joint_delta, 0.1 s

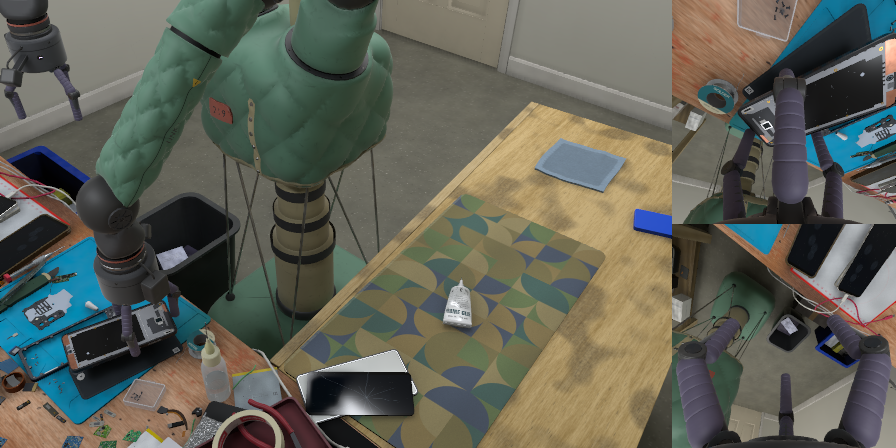R joints -8 29 3 115 -32 40 147, 472 -128 221, 0 0 -100, 93 -38 0, 102. L joints 12 47 27 66 -27 41 80, 601 250 46, -1 -4 -100, 94 -33 0, 86. Torso joints 258. Camera 887 899 790, -57 -51 -64, -66 75 0

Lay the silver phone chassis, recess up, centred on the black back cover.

L517529500472500492550494
